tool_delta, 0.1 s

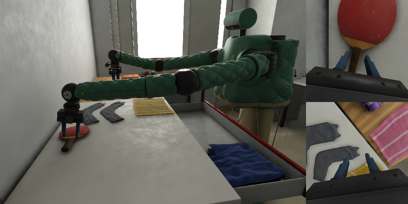R -292 308 1413, 0 100 0, 33 0 94, 49. L -401 420 788, -18 98 -3, 97 18 15, 47. Base. Camera 1285, -1 32 95, 100 2 0

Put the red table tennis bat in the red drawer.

R500500500 L500501519499500500500 B500500500
